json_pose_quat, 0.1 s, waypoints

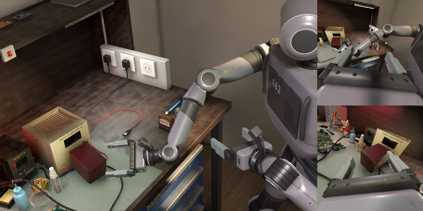R 717 -74 95, 97 -24 -9, -17 -87 47, 94. L 369 151 283, 27 -95 -15, -96 -27 -5, 94. Camera 676 1004 1001, -11 -83 -55, -98 18 -8
{"right": {"position": [0.717, -0.074, 0.095], "rotation": [0.241, 0.734, 0.091, 0.628], "gripper": 0.094}, "left": {"position": [0.369, 0.151, 0.283], "rotation": [0.380, 0.594, -0.471, 0.531], "gripper": 0.094}}

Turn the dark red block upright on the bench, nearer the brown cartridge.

{"right": {"position": [0.717, -0.075, 0.095], "rotation": [0.241, 0.736, 0.089, 0.626]}, "left": {"position": [0.369, 0.151, 0.277]}}
